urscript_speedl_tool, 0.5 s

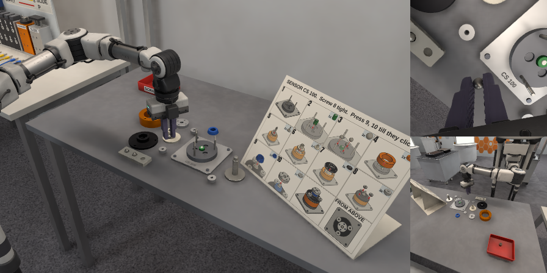R -106 592 876, -1 100 0, 89 1 45, 12. Base. Camera 693, 0 57 82, 100 0 0

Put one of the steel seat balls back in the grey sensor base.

speedl(in_tool([-0.075, 0.174, 0.026, 0.00, -0.01, 0.00]), a=5)
rq_move(235)
set_base([0.000, 0.000, 0.000])
